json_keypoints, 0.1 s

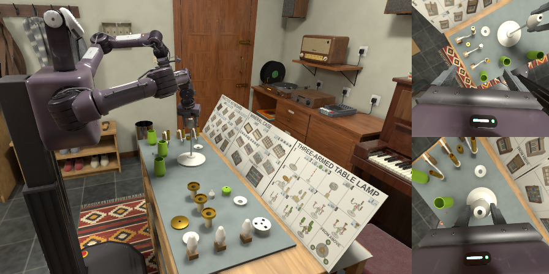R 573 115 232, 18 29 -94, 85 -52 0, 45. L 528 363 371, 18 -11 -98, -53 -85 0, 110. Base. Camera 195 -1059 714, 34 85 -41, 93 -36 1
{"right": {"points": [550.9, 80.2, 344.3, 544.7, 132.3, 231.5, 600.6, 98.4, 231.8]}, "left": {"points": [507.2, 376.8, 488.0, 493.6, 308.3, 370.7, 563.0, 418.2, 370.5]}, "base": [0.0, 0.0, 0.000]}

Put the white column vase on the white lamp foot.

{"right": {"points": [551.2, 80.2, 339.6, 549.6, 129.8, 226.9, 597.2, 100.9, 227.2]}, "left": {"points": [507.2, 376.7, 488.0, 493.6, 308.3, 370.7, 563.0, 418.3, 370.6]}, "base": [0.0, 0.1, 0.000]}
